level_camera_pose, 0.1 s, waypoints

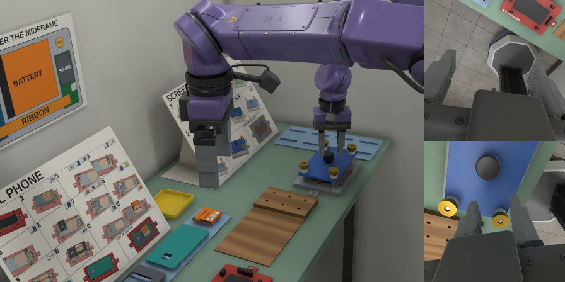R 272 699 1362, -1 100 0, 100 1 -5, 38. L -23 408 778, 0 100 0, 21 0 98, 94. Base. Camera 803, -3 43 90, 100 7 0
R568675590499600500600501495038 L494602444500600500521500598094 B500500500

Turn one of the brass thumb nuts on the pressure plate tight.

R568675585500600500594500535038
